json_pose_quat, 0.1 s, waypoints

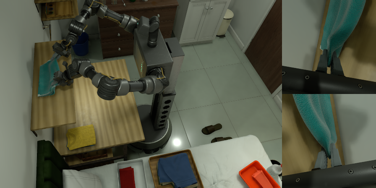R 708 -110 1272, 74 14 -66, 67 0 75, 10. L 708 106 1273, 74 -17 -65, -66 0 -75, 9. Base. Camera 435 1045 2429, -17 -54 -82, -97 24 5
{"right": {"position": [0.708, -0.110, 1.272], "rotation": [0.242, 0.622, 0.666, 0.334], "gripper": 0.010}, "left": {"position": [0.708, 0.106, 1.273], "rotation": [0.235, -0.620, 0.665, -0.343], "gripper": 0.009}, "base": [0.000, 0.000, 0.000]}

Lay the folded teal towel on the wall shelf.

{"right": {"position": [0.694, -0.110, 1.261], "rotation": [0.236, 0.621, 0.670, 0.332], "gripper": 0.006}, "left": {"position": [0.695, 0.106, 1.261], "rotation": [0.223, -0.626, 0.667, -0.337], "gripper": 0.002}}
